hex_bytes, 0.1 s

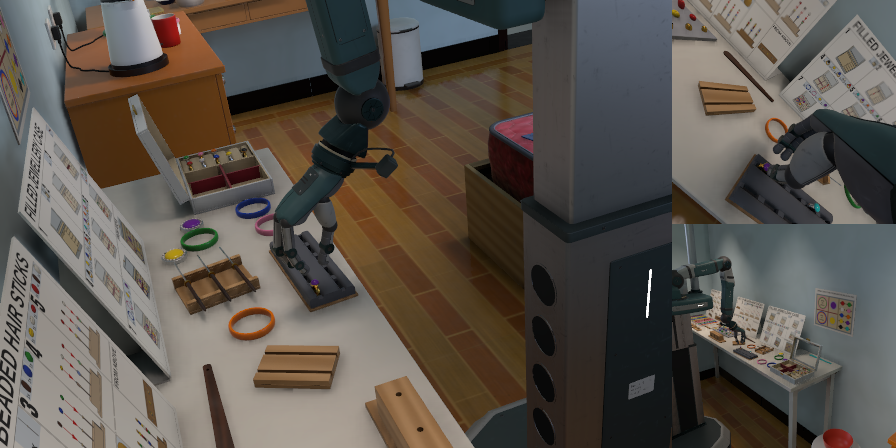R -110 542 909, 0 100 0, -93 0 -36, 16, tips 15 31 124, 24 62 125, 7 63 126. Base. Camera 615, -7 47 88, 99 14 0

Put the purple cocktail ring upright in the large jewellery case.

7F58028708027FE80AD46800800800800800800800800800800800800
